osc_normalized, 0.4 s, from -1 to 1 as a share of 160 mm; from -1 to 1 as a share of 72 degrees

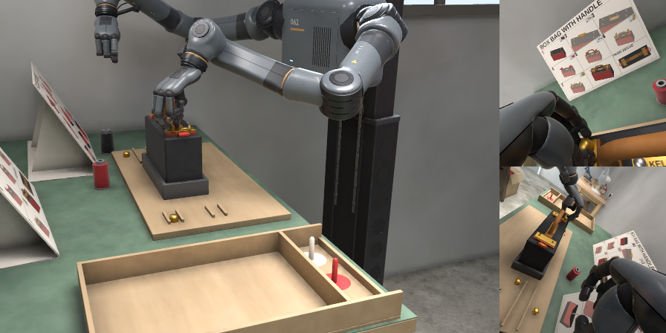R 560 -383 285, 0 0 -100, 50 87 0, 9, tips 17 29 107, 25 64 109, 6 44 75, -13 40 67. L 597 32 195, 0 0 -100, -99 -17 0, 13, tips 17 -33 123, 25 -63 124, 6 -62 124, -13 -40 67. Base. Camera 1210 1171 519, -57 -76 -32, -80 59 1

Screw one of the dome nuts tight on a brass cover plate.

[0.000, 0.000, 0.000, 0.000, 0.000, 0.000, 0.82, 0.000, 0.000, 0.000, 0.000, 0.000, 0.000, 0.000, 0.000, 0.000, 0.000, 0.000, 0.000, 0.000, 0.002, -0.004, 0.000, 0.001, -0.167, 1.00, 0.007, -0.056, -0.019, -0.006, 0.030, -0.006, 0.000, 0.021, -0.009, 0.000, 0.000, -0.022, 0.000, 0.000, 0.000]
